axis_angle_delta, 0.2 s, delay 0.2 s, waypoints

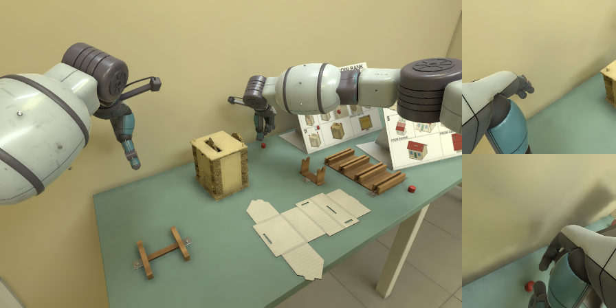R 1027 -181 45, 1 0 -100, 63 -78 1, 10, tips 24 36 133, 26 80 135, 9 55 93. L 851 308 203, -1 0 -100, -100 -10 1, 119, tips 20 32 141, 30 -148 142, 6 -148 143. Base. Camera 209 265 517, 81 -30 -51, -37 -93 -6

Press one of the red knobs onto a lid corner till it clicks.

right position: -0.5 0.2 -2.0; rotation: 0.42 -0.51 0.75 0.7; gripper: 1.0; thumb: 0.1 -0.1 -0.1; index: 0.0 -0.1 0.0; middle: 0.0 0.0 0.0
left position: -0.1 0.0 0.1; thumb: 0.1 0.1 0.0; index: 0.0 0.1 -0.1; middle: 0.0 0.0 0.0
base: 0.0 0.0 -0.1
